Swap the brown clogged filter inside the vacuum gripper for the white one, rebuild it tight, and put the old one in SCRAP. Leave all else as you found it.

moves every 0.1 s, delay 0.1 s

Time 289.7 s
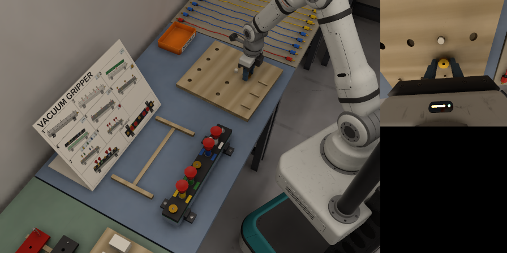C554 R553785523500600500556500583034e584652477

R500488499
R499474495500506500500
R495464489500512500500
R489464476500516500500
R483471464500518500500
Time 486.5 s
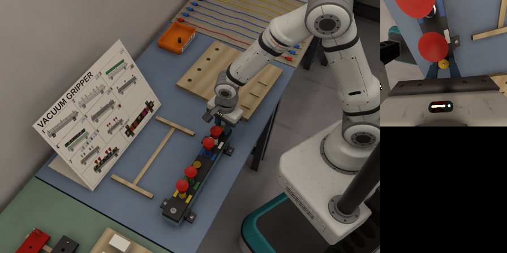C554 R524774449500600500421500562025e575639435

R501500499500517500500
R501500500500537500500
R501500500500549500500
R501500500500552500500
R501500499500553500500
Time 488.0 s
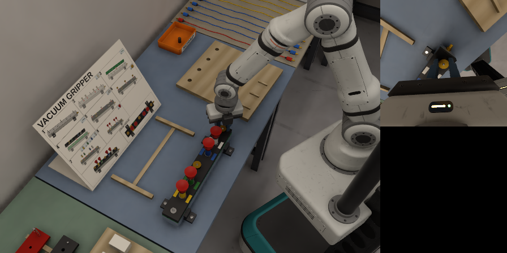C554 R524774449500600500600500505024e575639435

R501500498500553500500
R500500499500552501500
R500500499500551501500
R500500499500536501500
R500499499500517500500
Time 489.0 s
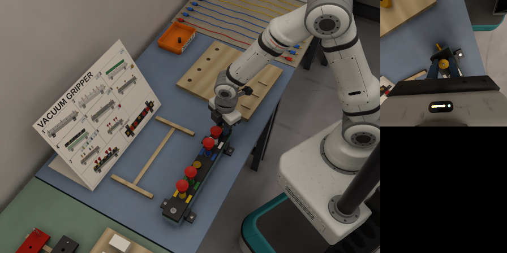C554 R524774449500600500560500420031e575639435

hold
hold
hold
R500493500
R500485501500497500500
R501475505501482501500
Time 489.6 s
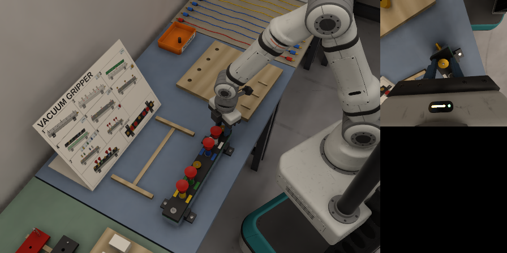C554 R524772449501600500560499420034e577638435

R503470512500464500506
R506477525500452500500
R508490539500448500500
R511504548500448500500
R512511552500449499500
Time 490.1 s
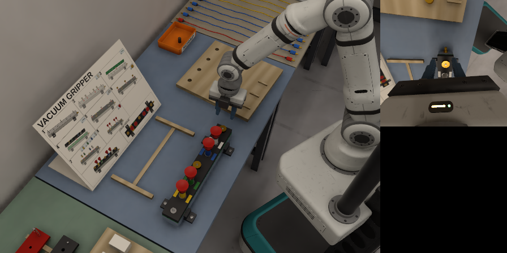C554 R527763461499600500598500480040e584635439

R512514554501449499500
R512514554501449500500
R511517549501451500500
R510519541501454500500
R506518526501465500500
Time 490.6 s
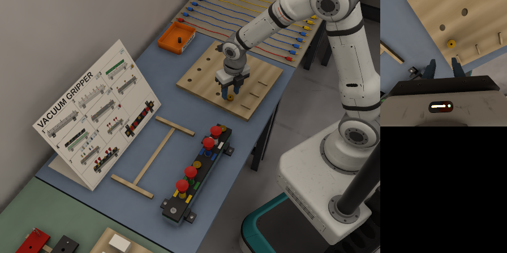C554 R533770488500600499576500565040e580641454

R503515512501478500500
R500508504501489500500
R500503501
R500500500
hold
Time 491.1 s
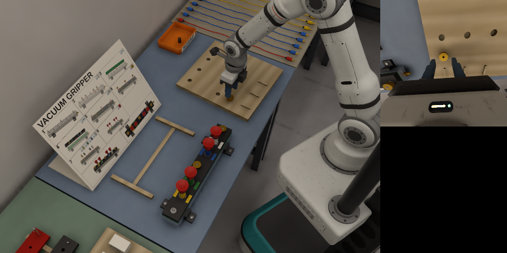C554 R534776493500600500555500584040e579643458

hold
hold
R500505500
R499511500
R499517500
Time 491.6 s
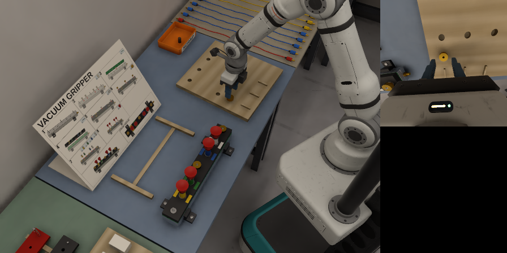C554 R534778493500600500555500584040e577645458

R500519500
R500517500
R500513500
R500507500
hold
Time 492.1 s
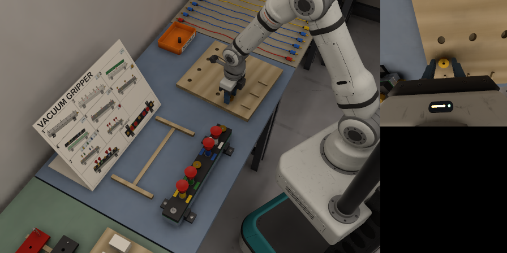C554 R534785493500600500555500584040e573649462

hold
R500499500500500500460
hold
hold
hold
hold
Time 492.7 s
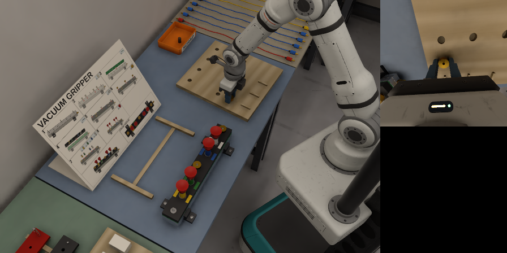C554 R534785493500600500555500584025e573649462

hold
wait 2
R500493499500498500500
R500484499500495500500
R498471495500483500500
R495461489500470500500
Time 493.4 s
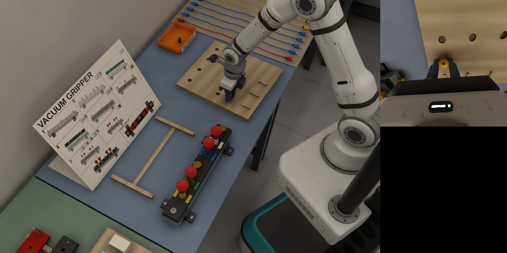C554 R534781493500600500550500587024e576645459

R490460476500461499500
R485465464500458499500
R481472455500459500500
R480476452499460500500
R480478451499461500500
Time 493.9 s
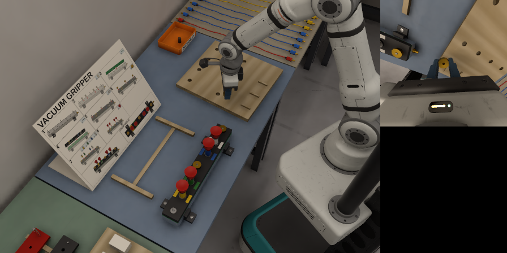C554 R527763476500600501481499598024e583637443

R479479452499461500500
R479480451499461500500
R479482450500461500500
R479486449500461500500
R478491448499461500500
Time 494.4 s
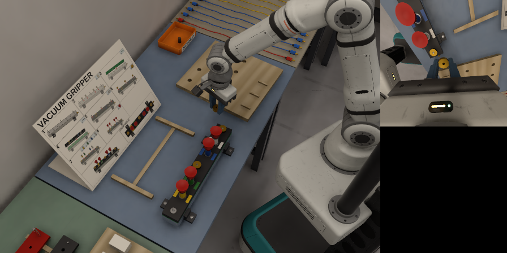C554 R516752450500600501421500562024e584634431

R478495448499461500500
R477498448499461500500
R477499447499461500500
R478499447499461500500
R478499447500461500500
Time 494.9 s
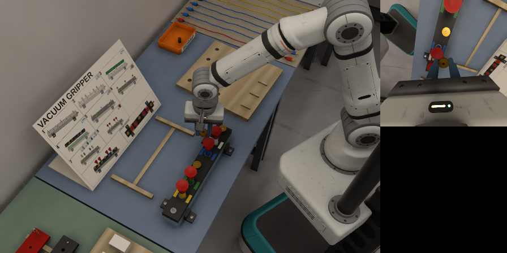C554 R505750423501600500400501494024e578636421

R477499447500461500500
R477499447499461500500
R477500447499462500500
R478499448499462501500
R478501448499460501500
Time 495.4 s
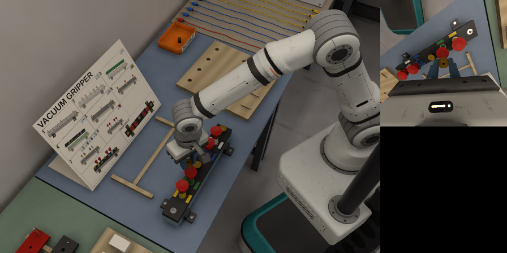C554 R493749395501600501428501431024e569642410

R480511452499456500500
R483524459500453500500
R489537475500456500500
R495541490499464500500
R499534499499477500500
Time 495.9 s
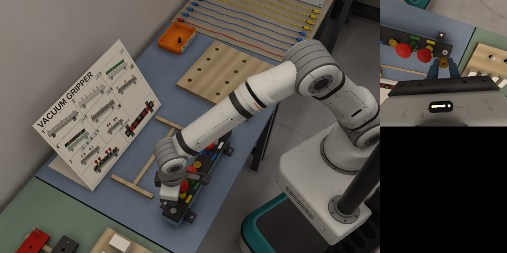C554 R485761375501600501499501400024e557653400

R500522500499489501500
R501510500
hold
R500500501
hold
